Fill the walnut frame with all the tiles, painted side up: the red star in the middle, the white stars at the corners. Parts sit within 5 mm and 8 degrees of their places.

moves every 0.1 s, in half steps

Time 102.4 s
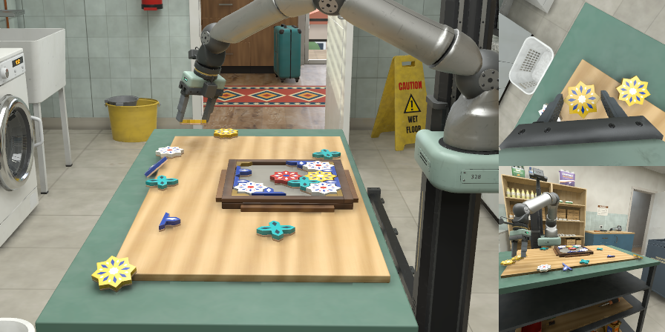C518 R464616694470595513578517560072e548529639

R541500409506496499500
R539500409508496499500
R539500409508498499500
R539500409506498499500
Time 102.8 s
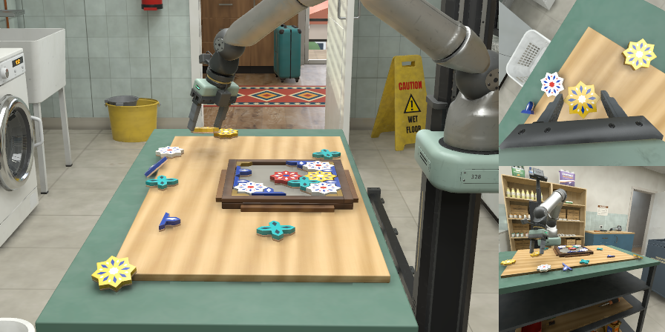C518 R473616674470594518577513563072e556518622

R539500409506498499500
R539498411508498499500
R539500409508498499500
R539500409506498501500e543488421
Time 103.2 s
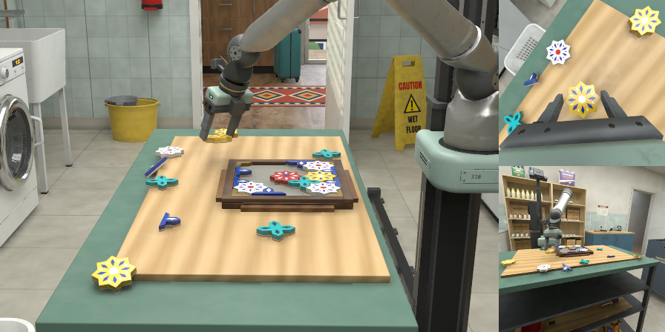C518 R482616654469593522576509565072e565513606

R537500408506498501500e545494422
R537500408508498499500
R539500411508498499500
R539500409506498499500
